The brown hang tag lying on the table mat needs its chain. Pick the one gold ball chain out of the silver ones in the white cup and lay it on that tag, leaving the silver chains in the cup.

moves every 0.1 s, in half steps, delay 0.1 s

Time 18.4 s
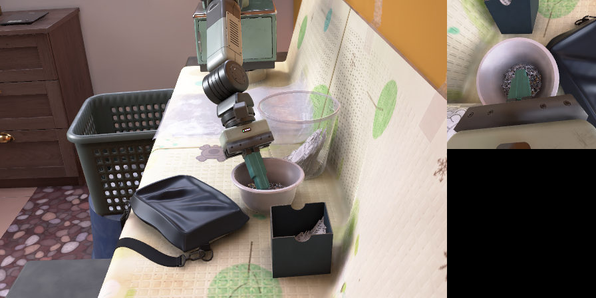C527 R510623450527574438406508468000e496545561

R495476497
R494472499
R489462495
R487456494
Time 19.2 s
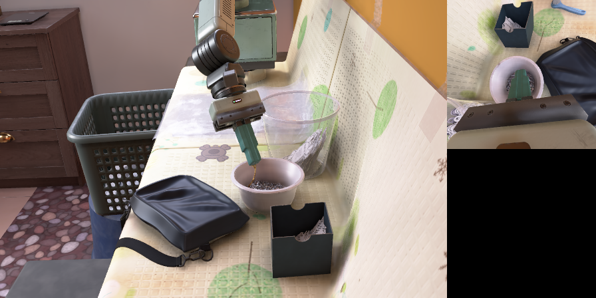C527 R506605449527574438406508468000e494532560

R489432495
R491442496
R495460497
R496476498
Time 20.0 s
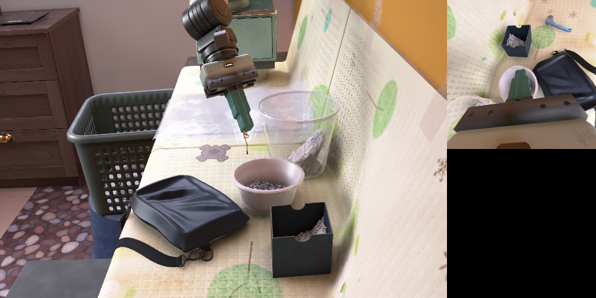C527 R503589447527574438406508468000e494521561

hold
hold
hold
hold
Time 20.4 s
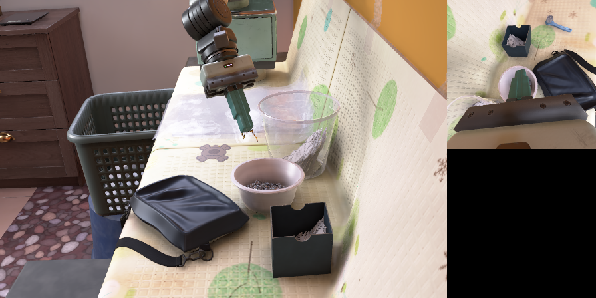C527 R503589447527574438406508468000e494521561

hold
hold
hold
hold
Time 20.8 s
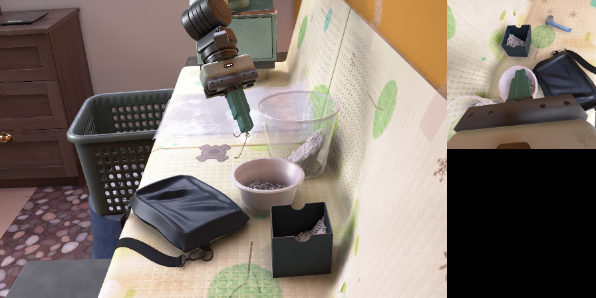C527 R503589447527574438406508468000e494521561

hold
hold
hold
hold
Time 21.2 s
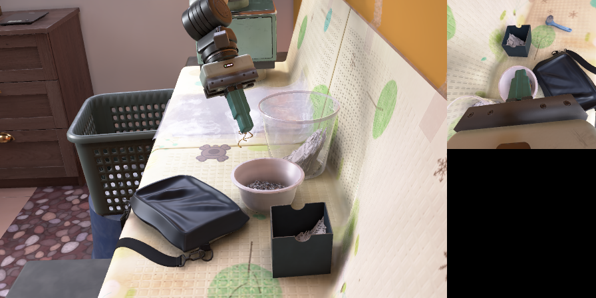C527 R503589447527574438406508468000e494521561

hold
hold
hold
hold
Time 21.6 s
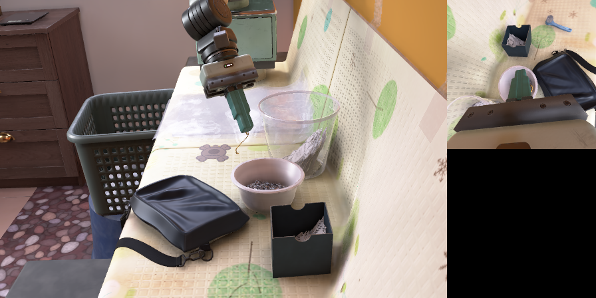C527 R503589447527574438406508468000e494521561

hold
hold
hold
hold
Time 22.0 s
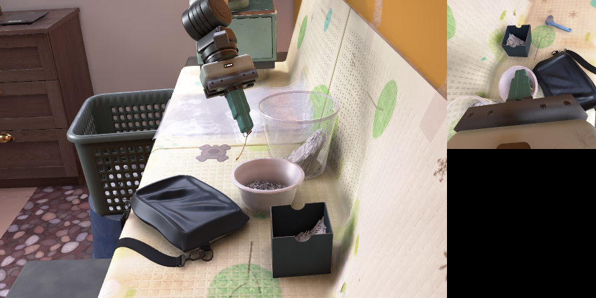C527 R503589447527574438406508468000e494521561

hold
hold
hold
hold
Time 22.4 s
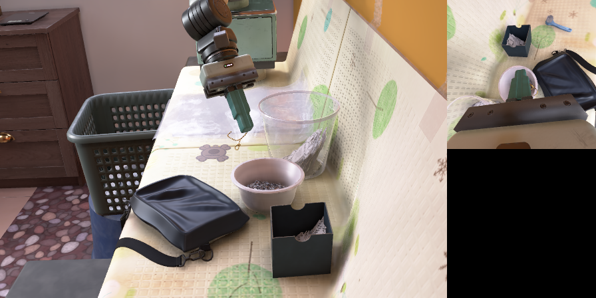C527 R503589447527574438406508468000e494521561

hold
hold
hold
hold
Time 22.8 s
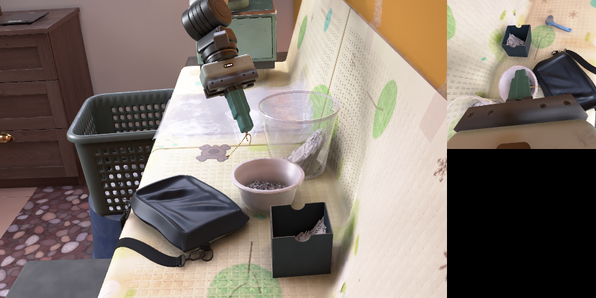C527 R503589447527574438406508468000e494521561

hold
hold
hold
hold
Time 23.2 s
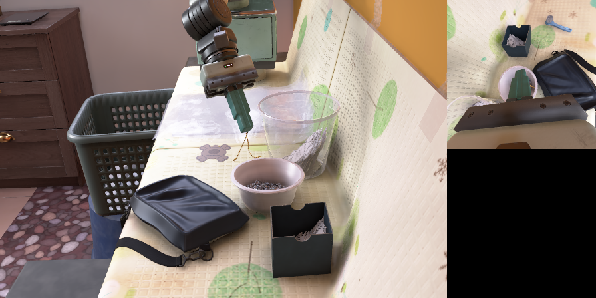C527 R503589447527574438406508468000e494521561

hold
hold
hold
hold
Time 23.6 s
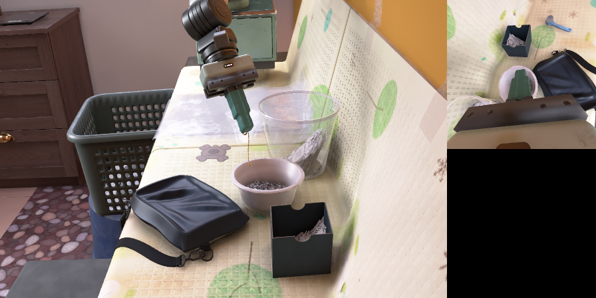C527 R503589447527574438406508468000e494521561

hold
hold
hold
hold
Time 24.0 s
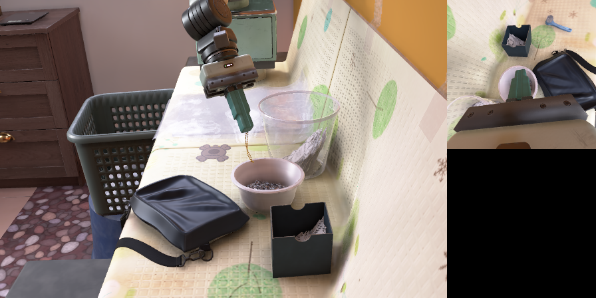C527 R503589447527574438406508468000e494521561

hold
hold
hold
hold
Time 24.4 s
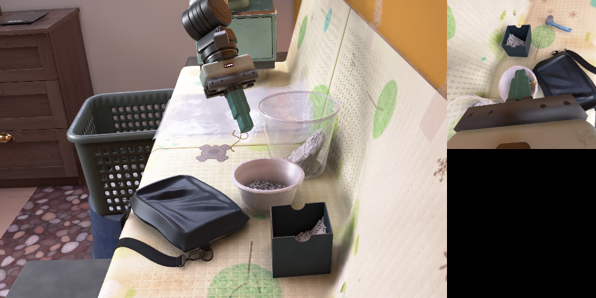C527 R503589447527574438406508468000e494521561

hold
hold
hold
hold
